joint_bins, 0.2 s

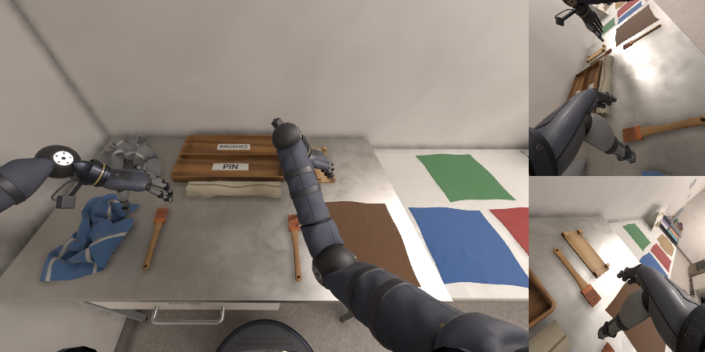R joints 36 -12 -17 85 -41 -115 70, 575 -148 973, 0 0 -100, 35 -94 0, 96, tips 15 -12 123, 21 105 124, 4 107 125, -12 107 122, -28 105 102. L joints 58 76 -71 98 113 -57 -61, 463 343 972, 1 0 -100, -34 94 -1, 96, tips 15 12 123, 21 -106 124, 4 -107 125, -13 -107 122, -28 -104 102. Torso joints 769. Base. Head 0 49. Camera 121 0 1478, 66 0 -75, 0 -100 0

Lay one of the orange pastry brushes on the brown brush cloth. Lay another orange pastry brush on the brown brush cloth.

126 128 127 134 127 125 127 255 128 128 128 128 128 128 128 128 128 128 128 128 128 128 128 127 132 128 133 128 130 129 255 128 128 128 128 128 128 128 128 128 128 128 128 128 128 128 128 128 128 128 128 128
